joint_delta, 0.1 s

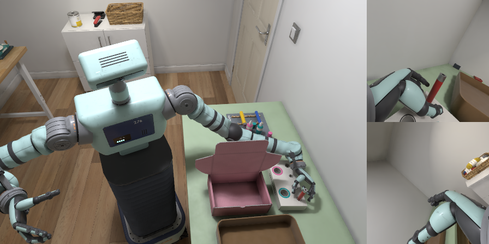R joints -1 79 32 136 85 -26 121, 414 -243 1268, 29 95 10, 96 -29 -2, 81, tips 13 -10 103, 18 89 104, 3 90 105. L joints 22 42 42 45 116 -78 12, 505 584 870, 53 -78 -34, -83 -56 -1, 33, tips 13 -8 105, 13 -70 106, 6 -37 62. Torso joints 248. Base. Camera 751 -40 1804, -65 26 -72, 39 92 -2

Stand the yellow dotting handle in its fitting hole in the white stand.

R500500501500500500500500 L489507497530502499531501t500500500i500500500m500500500 B500500500
